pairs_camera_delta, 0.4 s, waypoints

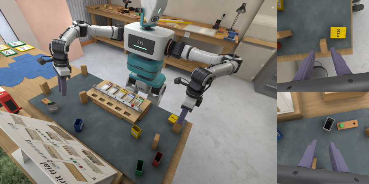R -434 -2 755, -25 82 51, -64 -54 55, 36. L 223 135 682, -9 76 64, 51 -52 69, 46. Base. Camera 1512, 8 -75 -65

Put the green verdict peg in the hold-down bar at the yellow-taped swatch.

R: position x=-99 y=+14 z=+14 rotation rx=-1.7 ry=+7.2 rz=+7.3 | L: position x=+0 y=+0 z=+0 | base forward=+0 left=+0 turn_left=+0.0
